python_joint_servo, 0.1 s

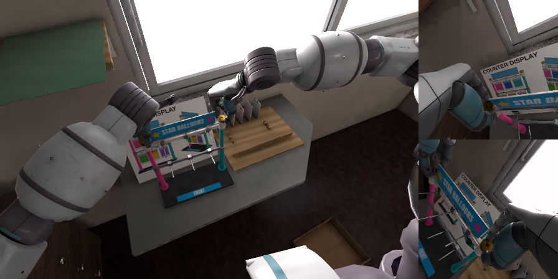R joints 127 24 -89 111 70 -69 58, 656 149 339, -1 0 -100, 82 58 -1, 10, tips 19 36 153, 23 78 155, 9 54 89. L joints 106 80 -63 127 61 -95 74, 617 430 341, -1 1 -100, -84 -54 1, 11, tips 23 -35 153, 23 -78 154, 9 -53 89. Torso joints 430. Base. Camera 132 279 865, 63 -9 -77, -21 -98 -5
right.servo_j([2.224, 0.418, -1.556, 1.939, 1.218, -1.211, 1.005])
right.gripper.move(0.010)
right.move_thumb(0.019, 0.036, 0.153)
right.move_index(0.023, 0.078, 0.155)
right.move_middle(0.009, 0.054, 0.089)
left.servo_j([1.842, 1.391, -1.107, 2.210, 1.060, -1.653, 1.284])
left.gripper.move(0.011)
left.move_thumb(0.023, -0.035, 0.153)
left.move_index(0.023, -0.078, 0.154)
left.move_middle(0.009, -0.053, 0.089)
torso.move(0.430)
base.move(0.000, 0.000, 0.000)

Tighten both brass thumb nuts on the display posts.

right.servo_j([2.261, 0.334, -1.584, 1.946, 1.131, -1.464, 1.459])
right.gripper.move(0.000)
right.move_thumb(0.022, 0.049, 0.150)
right.move_index(0.025, 0.065, 0.151)
right.move_middle(0.009, 0.054, 0.085)
left.servo_j([1.801, 1.490, -1.082, 2.177, 1.214, -1.331, 0.842])
left.gripper.move(0.000)
left.move_thumb(0.023, -0.048, 0.150)
left.move_index(0.025, -0.067, 0.151)
left.move_middle(0.009, -0.053, 0.085)
